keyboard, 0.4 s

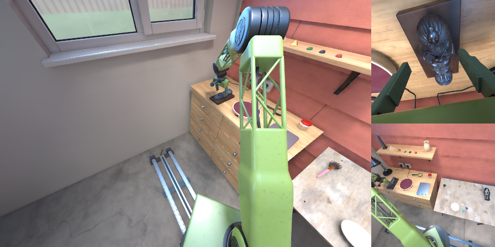R 306 583 914, 26 95 18, -58 0 82, 88. Base. Camera 1488, 0 73 68, 100 0 0

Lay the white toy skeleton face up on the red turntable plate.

> d40 r18 s62 k2 q4 j3
